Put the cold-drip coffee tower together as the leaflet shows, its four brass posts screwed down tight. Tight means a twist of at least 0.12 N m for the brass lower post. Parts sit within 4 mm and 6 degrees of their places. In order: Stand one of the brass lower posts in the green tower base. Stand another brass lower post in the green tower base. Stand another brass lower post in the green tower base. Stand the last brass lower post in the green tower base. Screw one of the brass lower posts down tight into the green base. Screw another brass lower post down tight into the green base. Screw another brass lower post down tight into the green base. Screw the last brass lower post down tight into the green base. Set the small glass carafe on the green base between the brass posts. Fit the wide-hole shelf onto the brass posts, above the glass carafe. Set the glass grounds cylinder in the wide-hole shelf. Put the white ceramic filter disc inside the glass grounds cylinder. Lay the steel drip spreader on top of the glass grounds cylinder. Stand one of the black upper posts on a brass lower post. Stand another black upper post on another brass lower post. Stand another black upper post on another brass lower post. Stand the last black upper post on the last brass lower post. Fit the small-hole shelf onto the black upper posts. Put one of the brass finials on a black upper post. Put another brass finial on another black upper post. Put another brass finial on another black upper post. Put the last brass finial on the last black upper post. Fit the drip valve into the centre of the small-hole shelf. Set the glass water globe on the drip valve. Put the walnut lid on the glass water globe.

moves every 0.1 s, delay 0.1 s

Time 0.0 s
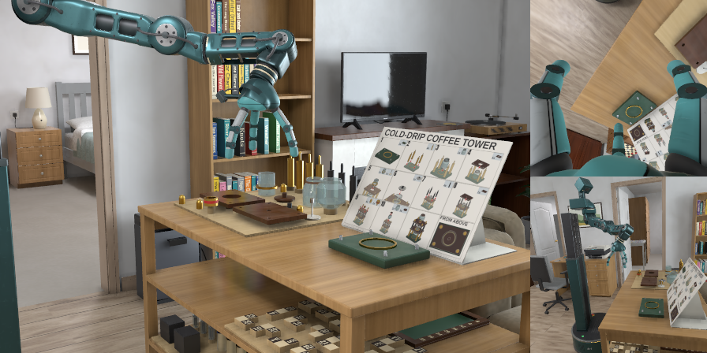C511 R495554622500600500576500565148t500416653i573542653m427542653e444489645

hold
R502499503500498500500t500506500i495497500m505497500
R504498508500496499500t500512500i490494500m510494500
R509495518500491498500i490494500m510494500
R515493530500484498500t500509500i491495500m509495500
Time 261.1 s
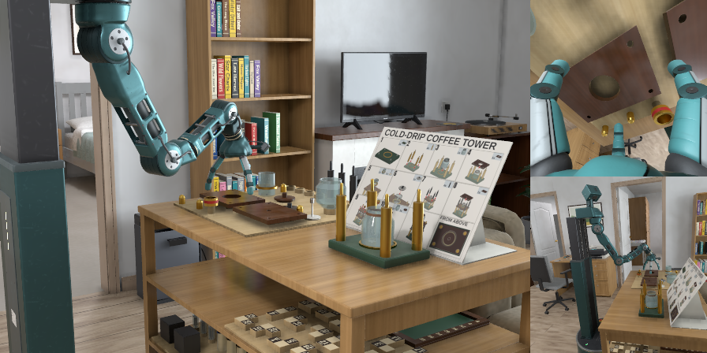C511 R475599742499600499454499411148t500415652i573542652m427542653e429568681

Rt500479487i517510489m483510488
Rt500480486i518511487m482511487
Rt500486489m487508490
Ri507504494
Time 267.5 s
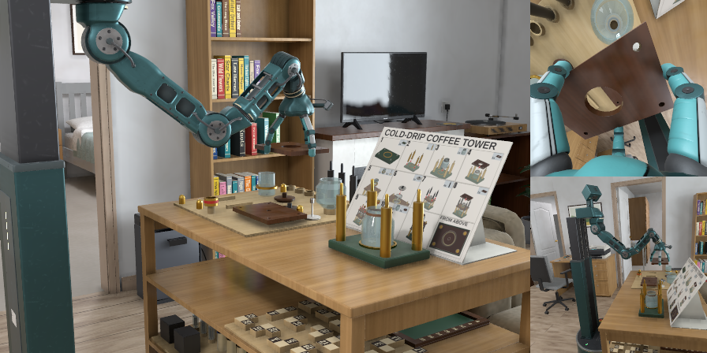C511 R524563706500600500453500412142t500418653i564537655m429541653e468545671

R534477449t499521504m524479505
R533477447t499521504m524479505
R530477444t499521504m524479505
R527476442t499521504m524479505
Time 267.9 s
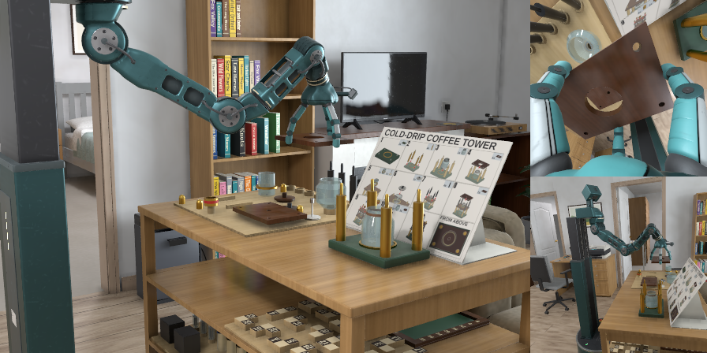C511 R538554684500600500453500412142t500418653i564537655m429541653e478533659

R524476440t498521504m524479505
R522476439t498521504i482489503m524479505
R519477437t498521504i482489503m524479505
R517477437500500499500t498521504m524479505
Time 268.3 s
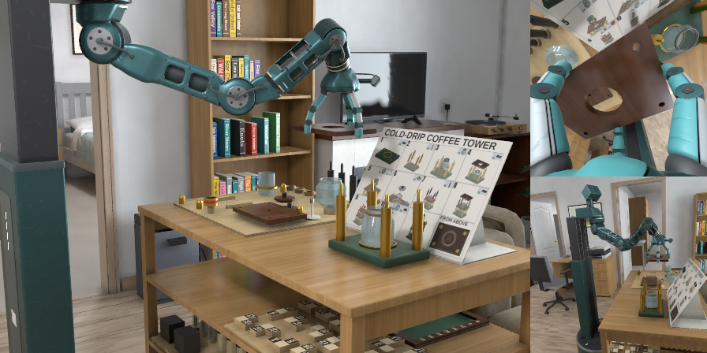C511 R548545659500600500453500412142t500418653i564537655m429541653e484520644

R513481441t498521504m524479505
R509486449t498521504i482489503m524479505
R505493465t498521504i482489503m524478505
R502498480t498521504i482489503m524478505
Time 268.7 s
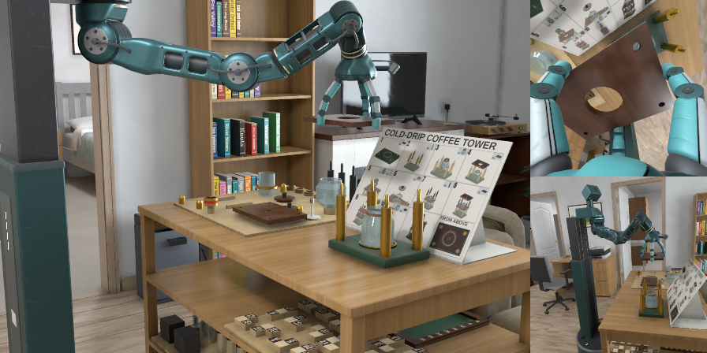C511 R553538638501600500453501412142t500418653i564537655m429541653e485509634

R500500492t498521504i483489503m524478505
R500500498t498521504m524478505
Rt498521504m524478505
Rt498521504m524478505
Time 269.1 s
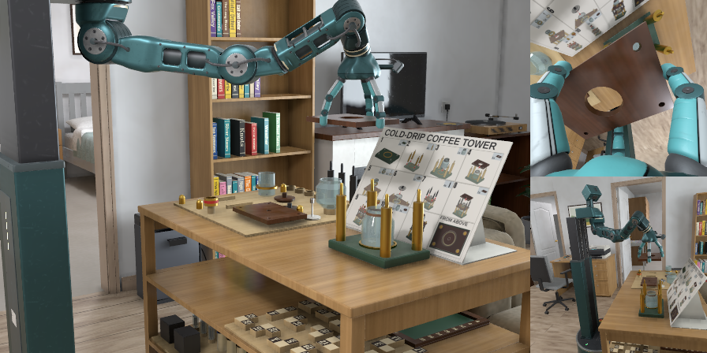C511 R553538633501600500453501412142t500418653i564537655m429541653e485506631

Rt498521504i483490503m524478505
Rt498521504m524478505
Rt498521504m524478505 B498500496
Rt498521504m524478505 B492500488
Rt498521504m524478505 B484500475
